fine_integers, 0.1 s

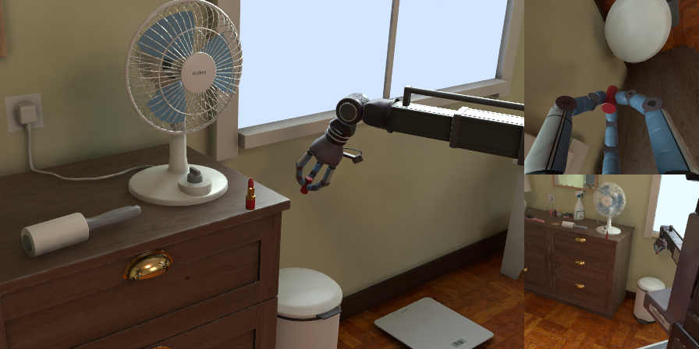R 801 -308 694, 42 -17 -89, 23 97 -8, 14, tips 0 -17 146, 12 7 146, -11 7 145. Camera 727 1349 1361, 11 -92 -37, -99 -13 3
80128,-30831,69364,2872,26693,-1795,1357,0,-1725,14588,1198,720,14552,-1134,662,14547

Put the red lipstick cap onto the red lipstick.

80132,-30834,72132,2875,26713,-1790,1964,0,949,12920,-1926,-1078,11922,1701,-1479,12045
